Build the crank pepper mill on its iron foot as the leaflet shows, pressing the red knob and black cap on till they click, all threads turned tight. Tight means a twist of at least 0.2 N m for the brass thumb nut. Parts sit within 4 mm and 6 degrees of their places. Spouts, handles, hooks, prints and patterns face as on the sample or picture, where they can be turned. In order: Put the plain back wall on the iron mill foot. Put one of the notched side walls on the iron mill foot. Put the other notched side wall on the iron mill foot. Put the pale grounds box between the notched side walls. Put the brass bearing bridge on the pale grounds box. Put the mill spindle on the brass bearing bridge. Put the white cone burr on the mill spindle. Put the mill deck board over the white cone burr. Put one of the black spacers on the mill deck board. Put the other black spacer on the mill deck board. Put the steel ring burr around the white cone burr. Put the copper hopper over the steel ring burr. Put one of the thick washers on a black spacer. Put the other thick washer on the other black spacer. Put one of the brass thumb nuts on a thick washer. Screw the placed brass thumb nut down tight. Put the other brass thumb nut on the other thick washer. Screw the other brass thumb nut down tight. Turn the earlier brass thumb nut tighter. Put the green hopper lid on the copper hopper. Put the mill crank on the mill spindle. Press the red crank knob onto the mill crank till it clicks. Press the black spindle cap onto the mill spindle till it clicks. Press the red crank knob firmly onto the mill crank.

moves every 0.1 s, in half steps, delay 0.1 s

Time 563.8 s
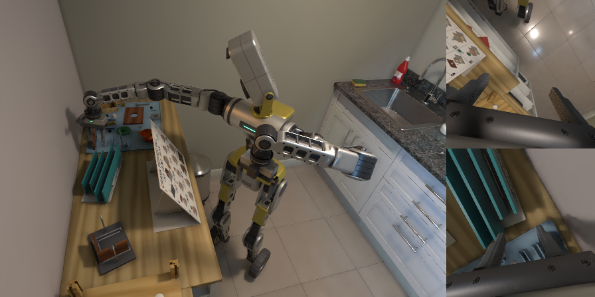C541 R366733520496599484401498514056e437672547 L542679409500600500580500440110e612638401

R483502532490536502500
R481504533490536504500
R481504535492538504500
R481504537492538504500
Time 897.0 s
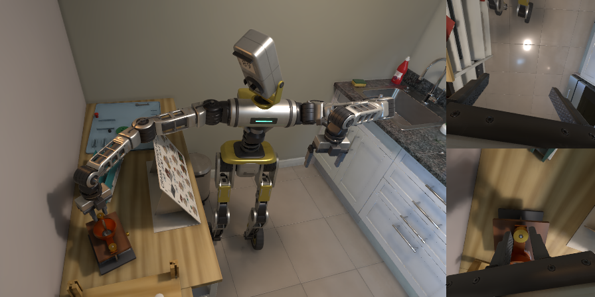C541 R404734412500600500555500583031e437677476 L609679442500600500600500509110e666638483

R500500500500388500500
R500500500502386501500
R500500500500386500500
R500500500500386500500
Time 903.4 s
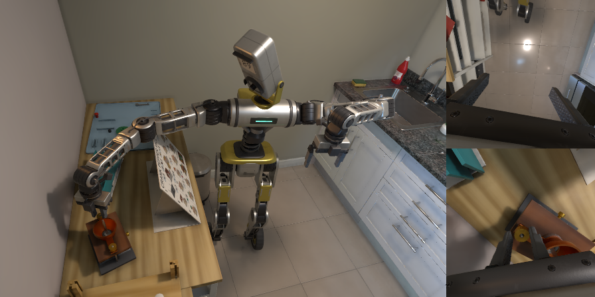C541 R404734412500600500598500483031e438677476 L609679442500600500600500509110e666638483

R500500500500492500500
R500500500500454500500
R500500500500412500500
R500500500500390500500
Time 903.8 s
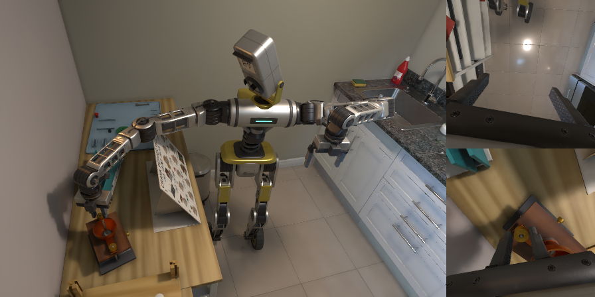C541 R404734412500600500600500505031e437677476 L609679442500600500600500509110e666638483

R500500500499388502500
R500500500499388502500
R500500500500386500500
R500500500502386501500
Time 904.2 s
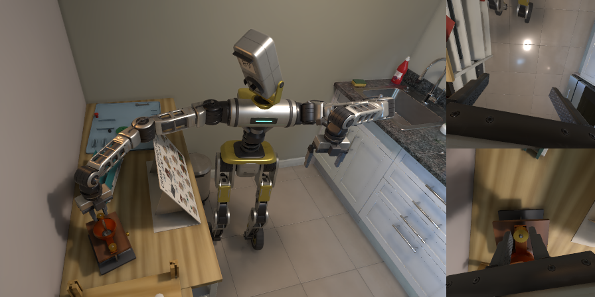C541 R404734412500600500564500577031e437677477 L609679442500600500600500509110e666638483

R500500500500386500500
R500500500500388500500
R500500500500388500500
R500500500500386500500e498492499
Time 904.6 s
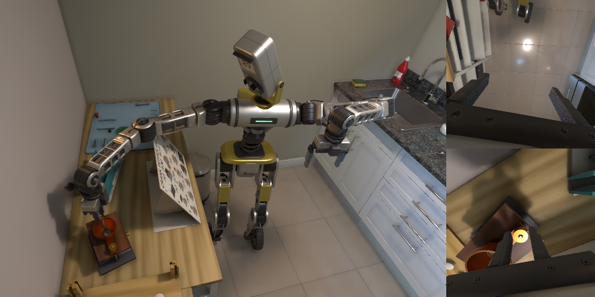C541 R404734412500600500487500599031e437677476 L609679442500600500600500509110e666638483

R500500500500386500500
R500500500500388500500
R500500500500388500500
R500500500500386500500
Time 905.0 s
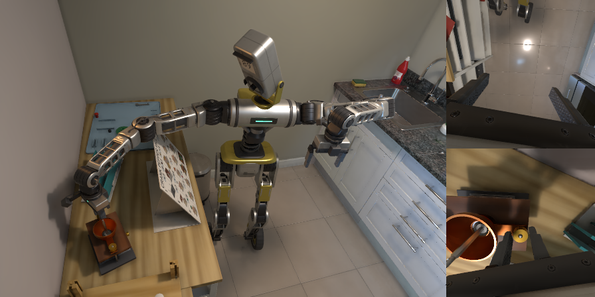C541 R404735412500600500418500557031e437676476 L609679442500600500600500509110e666638483

R500500500500386500500
R500500500500386500500
R500500500500388500500
R500500500500388500500
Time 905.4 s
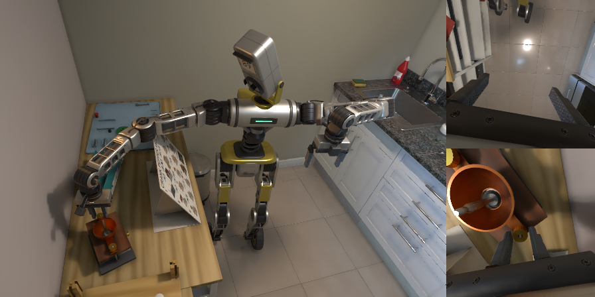C541 R404734412500600500402500478031e437677476 L609679442500600500600500509110e666638483

R500500500500386500500
R500500500500386500500
R500500500500386500500
R499500502500388500500
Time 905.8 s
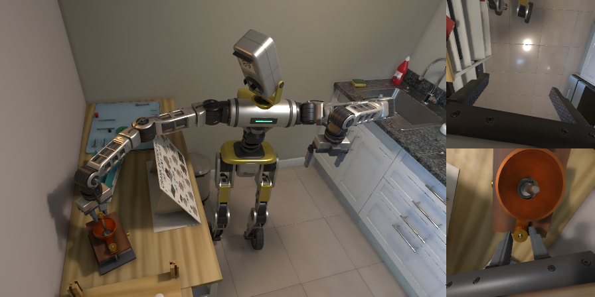C541 R404735412500600500451500413031e437677476 L609679442500600500600500509110e666638483

R499500502500388500500
R500500500500386500500
R500500500500386500500
R500500500500388500500
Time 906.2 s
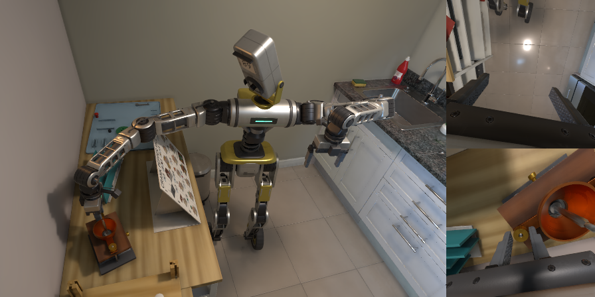C541 R404734412500600500531500405031e437677476 L609679442500600500600500509110e666638483

R500500500500394500500
R500500500500432500500
hold
hold
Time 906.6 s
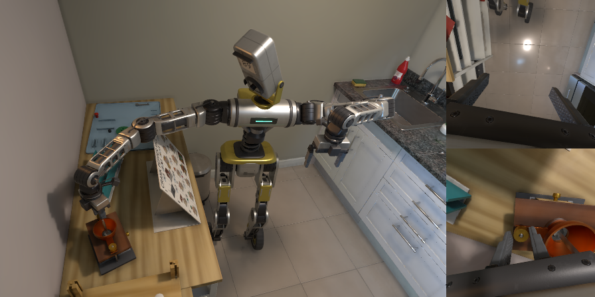C541 R404734412500600500580500439031e437677477 L609679442500600500600500509110e666638483

R500500500500500500491
hold
hold
hold
R500500500500508500500
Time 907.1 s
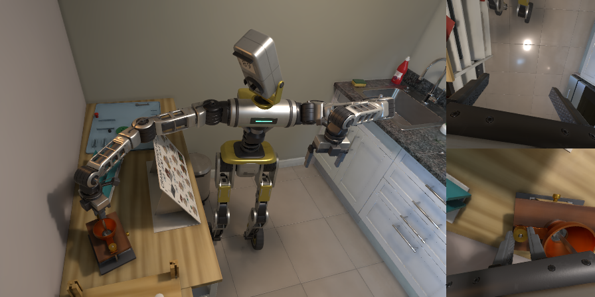C541 R404734412500600500580500440025e437677476 L609679442500600500600500509110e666638483

R500500500500546500500e498492499
R500500500500588500500
R499500502500610500500
R499500502500612500500
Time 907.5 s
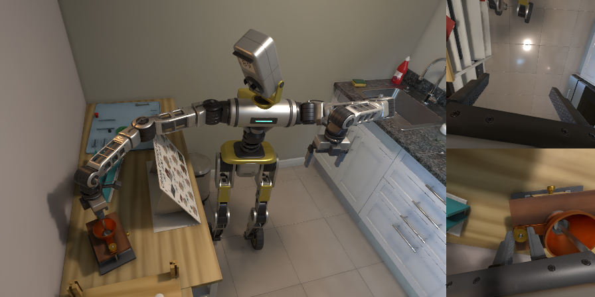C541 R404734412500600500556500417025e437676476 L609679442500600500600500509110e666638483

R500500500500612500500
R500500500500614500500
R498500499500614500500
R498500499500614500500
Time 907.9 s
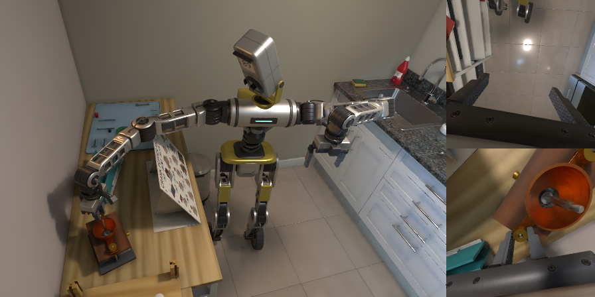C541 R404735412500600500477500403025e437677477 L609679442500600500600500509110e666638483

R498500499500614500500
R500500500500612500500
R498500499500612500500
R498500499500614500500
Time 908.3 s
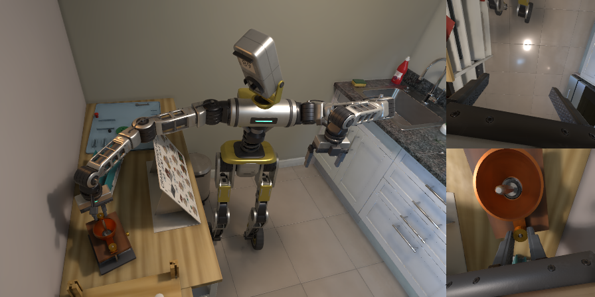C541 R404735412500600500413500451025e437677476 L609679442500600500600500509110e666638483

R498500499499614502500
R498500499499614502500
R498500499500614500500
R498500499500614500500e500494500
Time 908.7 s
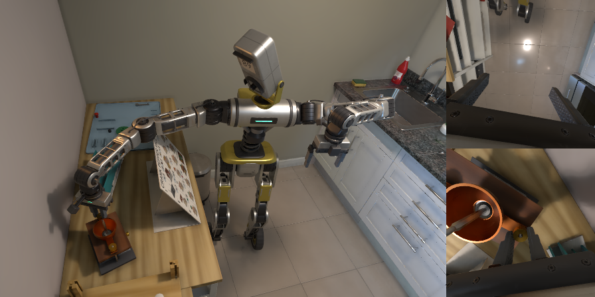C541 R404735412500600500405500531025e437677476 L609679442500600500600500509110e666638483

R498500499499612502500
R498500499499612502500
R497500500500614500500
R497500500500614500500
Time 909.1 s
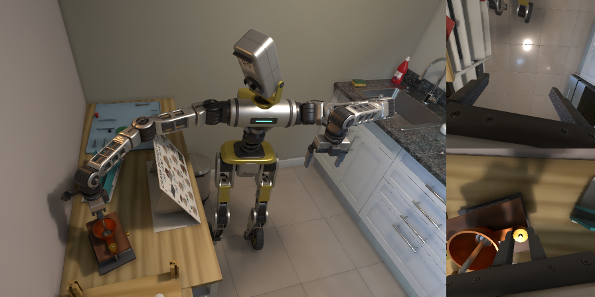C541 R404735412500600500459500591025e437677476 L609679442500600500600500509110e666638483

R497500500500614500500
R497500500500614500500
R497500500500614500500
R497500500500614500500
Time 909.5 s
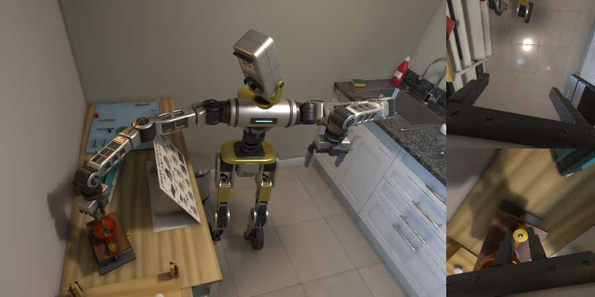C541 R404735412500600500539500592025e437677476 L609679442500600500600500509110e666638483

R497500500500614500500
R497500500500612500500
R497498500500612500500
R499498502500606500500
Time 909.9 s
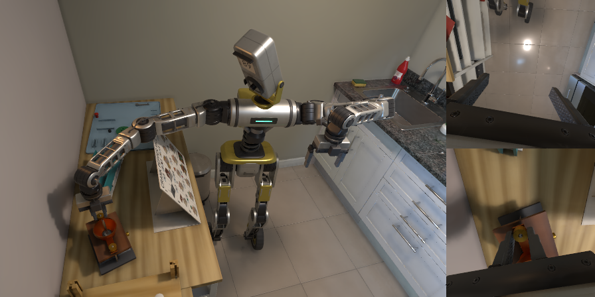C541 R404735412500600500594500533025e437677476 L609679442500600500600500509110e666638483

R499498502500568500500e497492500
R499498502500526500500
hold
hold
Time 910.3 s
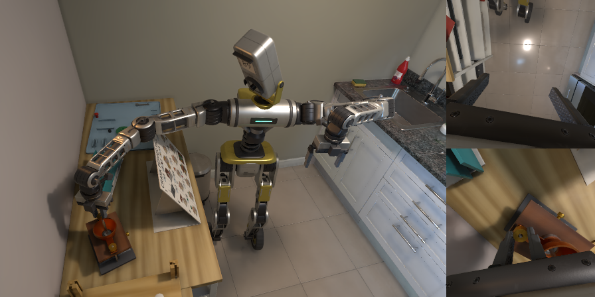C541 R404735412500600500599500483025e437676476 L609680442500600500600500509110e666638483

R499498502500500500506
R499500502
hold
hold
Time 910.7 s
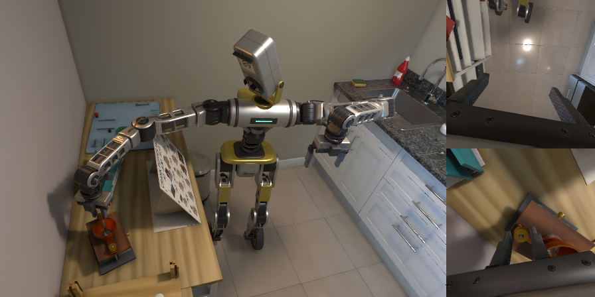C541 R404735412500600500598500483031e437676477 L609679442500600500600500509110e666638483

R501500498500492500500
R501500498502456501500
R501500498502416501500
R500500500500394500500
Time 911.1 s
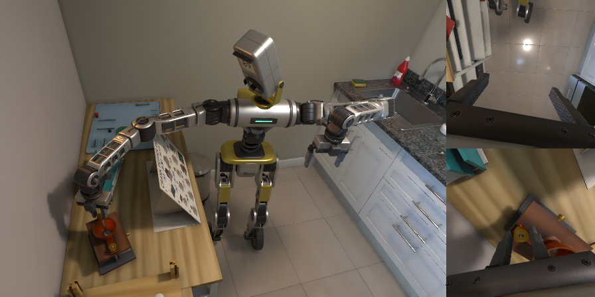C541 R404735412500600500600500496031e437676476 L609679442500600500600500509110e666638483

R500500500500390500500
R500500500500390500500
R500502500500392500500
R500502500500392500500
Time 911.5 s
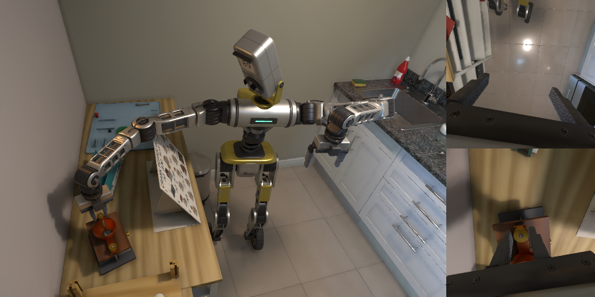C541 R404735412500600500574500568031e437677476 L609679442500600500600500509110e666638483

R500500500500390500500
R500498500500390500500
R500500500500390500500
R500500500500392500500
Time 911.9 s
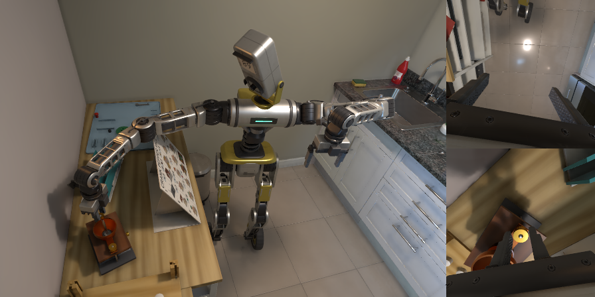C541 R404735412500600500503500600031e437677476 L609679442500600500600500509110e666638483

R500500500500392500500
R500500500500390500500
R500500500500390500500
R500500500499390502500
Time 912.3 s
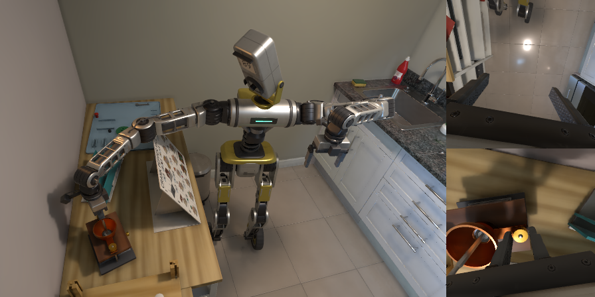C541 R404735412500600500430500572031e437677476 L609679442500600500600500509110e666638483

R500500500499392502500
R499500502500392500500e498492499
R500500500502390501500
R498500499500390500500
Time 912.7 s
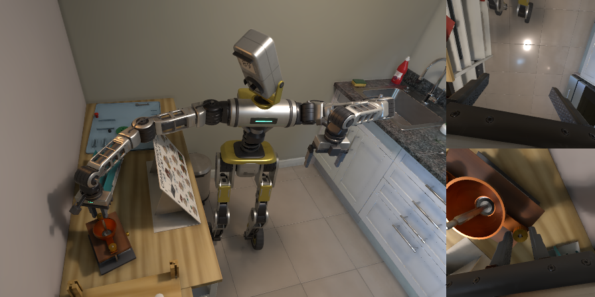C541 R404735412500600500400500500031e437677476 L609679442500600500600500509110e666638483

R500500500500392500500
R500500500500392500500
R500500500500390500500
R500500500500390500500
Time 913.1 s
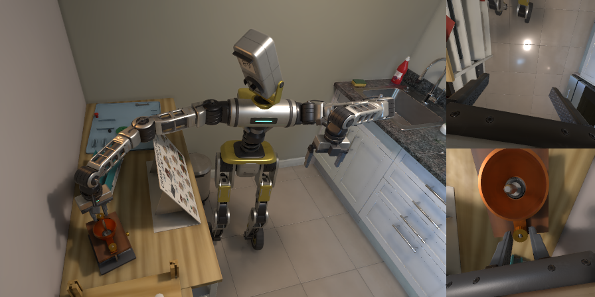C541 R404735412500600500430500429031e437677476 L609679442500600500600500509110e666638483

R500500500500390500500
R500500500500392500500
R500500500500392500500
R500500500500390500500
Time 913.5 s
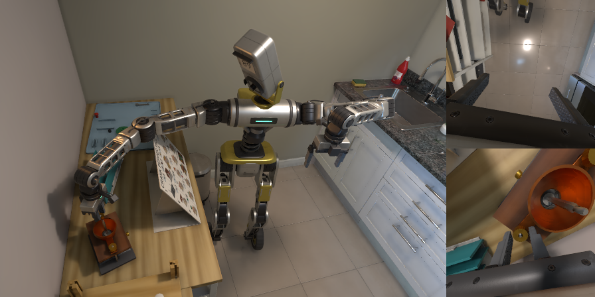C541 R404735412500600500503500400031e437677476 L609679442500600500600500509110e666638483

R500500500502398501500
R500500500502436501500
R500500500500476500500
hold
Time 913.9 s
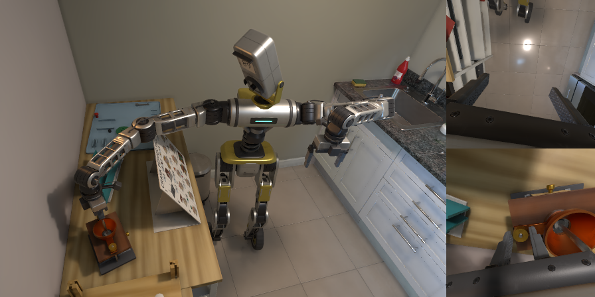C541 R404735412500600500564500423031e437677476 L609679442500600500600500509110e666638483

R500500500500500500485
R500500500
hold
hold
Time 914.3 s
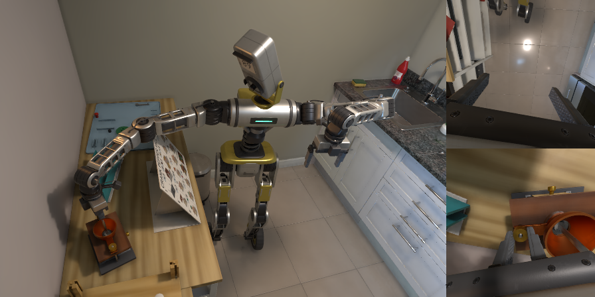C541 R404735412500600500566500425025e437677476 L609679442500600500600500509110e666638483

R500500500500508500500
R500500500500546500500
R500500500500588500500
R500500500500608500500
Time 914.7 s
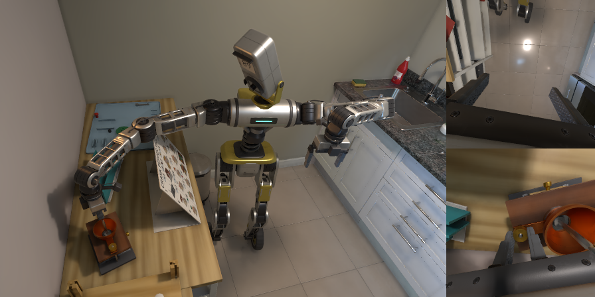C541 R404735412500600500547500412025e437677476 L609679442500600500600500509110e666638483

R500500500500612500500
R500500500500612500500
R500500500500612500500e498492499
R500500500500614500500
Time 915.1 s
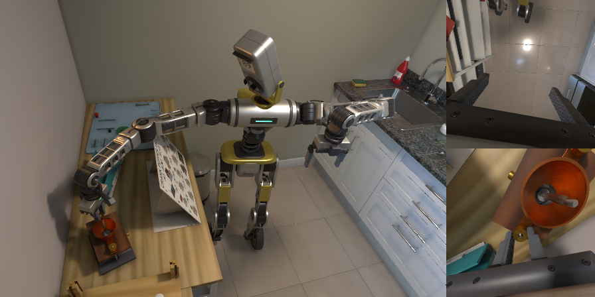C541 R404735412500600500468500405025e437677476 L609679442500600500600500509110e666638483

R500500500500614500500
R500500500500612500500
R498500499500612500500
R498500499500614500500
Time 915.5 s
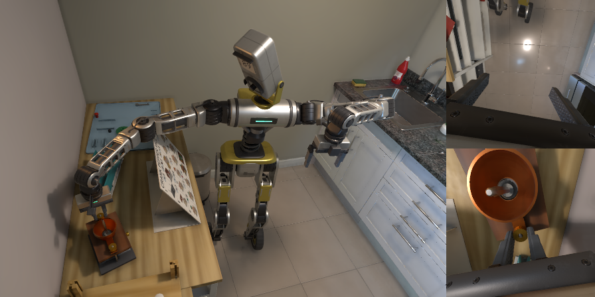C541 R404735412500600500409500459025e437677476 L609679442500600500600500509110e666638483

R498500499500614500500
R498500499499612502500
R498500499499612502500
R498500499499614502500
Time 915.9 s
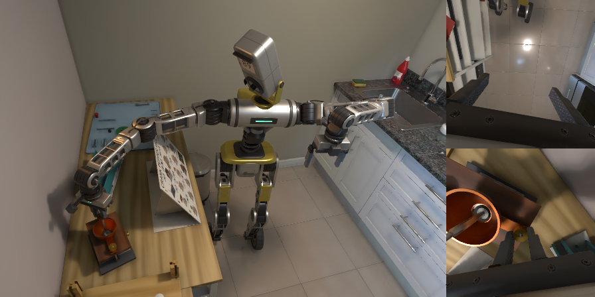C541 R404735412500600500408500539025e437677476 L609679442500600500600500509110e666638483

R498500499500614500500
R498500499500612500500
R498500499499612502500
R497498500499614502500
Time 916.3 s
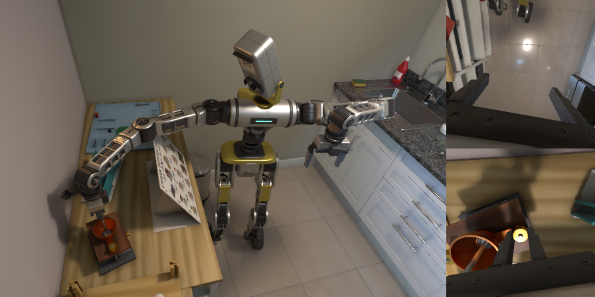C541 R405735412500600500466500594025e437677476 L609679442500600500600500509110e666638483

R497498500500614500500
R497498500500614500500
R497498500500614500500e500492500
R497498500500614500500
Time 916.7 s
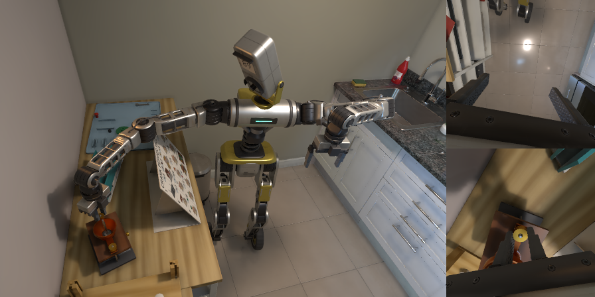C541 R405735412500600500547500588025e437677476 L609679442500600500600500509110e666638483

R497498500500606500500
R497498500500566500500
R497498500500526500500
hold
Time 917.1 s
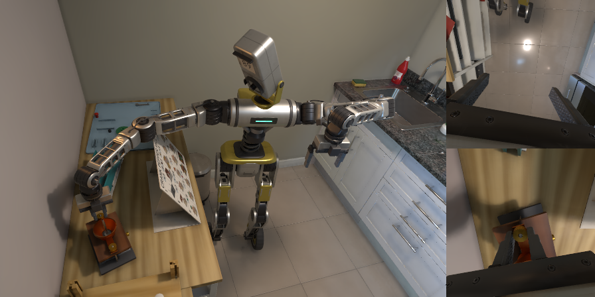C541 R404735412500600500589500546025e437677476 L609679442500600500600500509110e666638483

hold
R499498502500512500500
R499498502500522500500
R499498502500518500500
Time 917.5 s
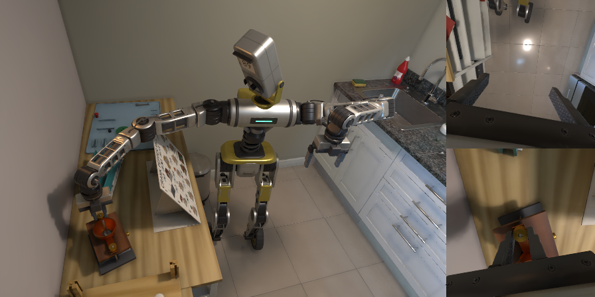C541 R404735412500600500592500540025e437677476 L609679442500600500600500509110e666638483

hold
hold
R499498502500500500510
R499498502500500500506
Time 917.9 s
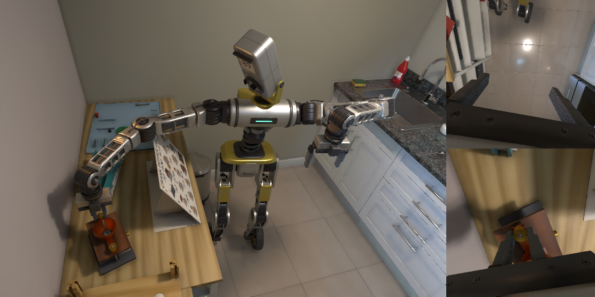C541 R404735412500600500594500535025e437677476 L609679442500600500600500509110e666638483

hold
hold
R500502500500492500500
R500500500500458500500
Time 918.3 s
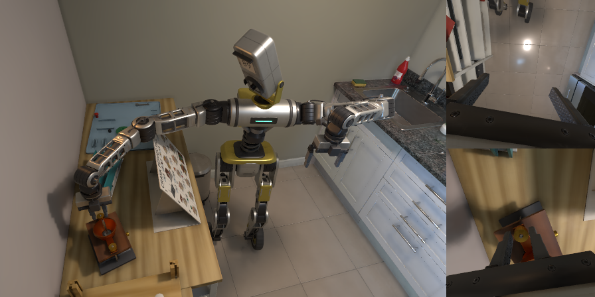C541 R404735412500600500593500535031e437677476 L609679442500600500600500509110e666638483

R500500500500422500500
R501500498502404501500
R501500498502400501500
R500500500500398500500
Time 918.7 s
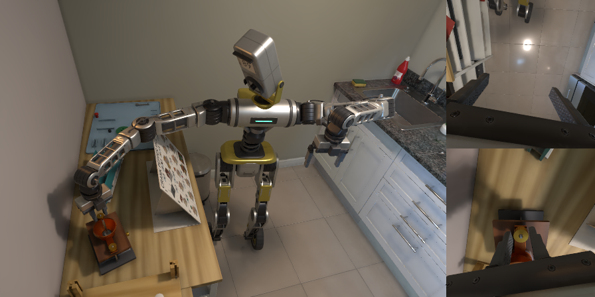C541 R404735412500600500560500580031e437677476 L609679442500600500600500509110e666638483

R500500500500400500500
R500500500500400500500
R500500500500400500500
R500500500500400500500
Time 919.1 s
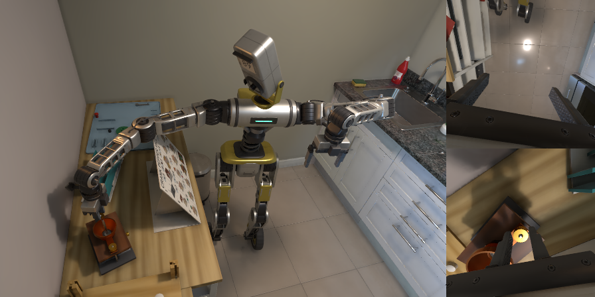C541 R404735412500600500491500600031e437677476 L609679442500600500600500509110e666638483

R500500500500398500500
R500500500500398500500
R500500500500406500500
R500500500500442500500
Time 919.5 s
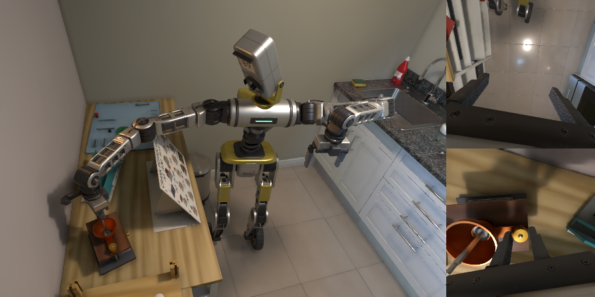C541 R404735412500600500426500568031e437677476 L609679442500600500600500509110e666638483

R500500500500478500500
hold
R500500500500500500485
hold
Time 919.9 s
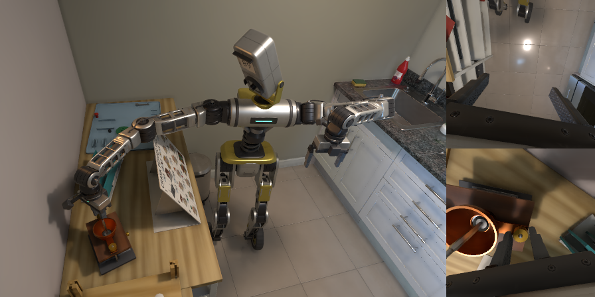C541 R404735412500600500416500554030e437677476 L609679442500600500600500509110e666638483

hold
hold
R499500502500506500500
R499500502500540500500
R500500500500574500500
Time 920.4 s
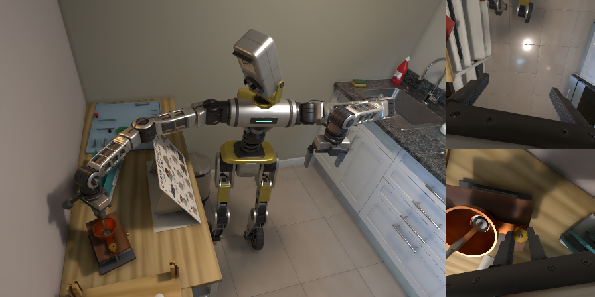C541 R404735412500600500416500555024e437677476 L609679442500600500600500509110e666638483

R500500500500592500500
R500500500500596500500
R500500500500596500500e499490502
R500500500500594500500
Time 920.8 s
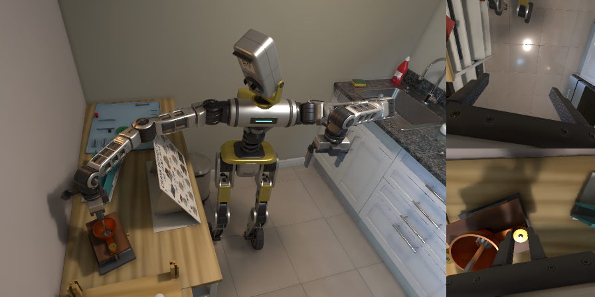C541 R404735412500600500463500593024e437677476 L609679442500600500600500509110e666638483

R500500500500594500500
R500500500500596500500
R500500500500596500500
R500500500500596500500
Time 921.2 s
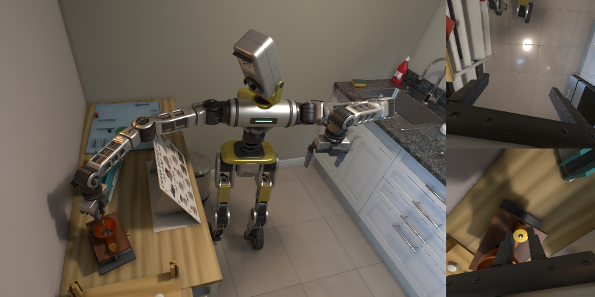C541 R404735412500600500531500595024e437676476 L609679442500600500600500509110e666638483

R500500500500596500500
R498500499500590500500
R498500499500558500500
hold
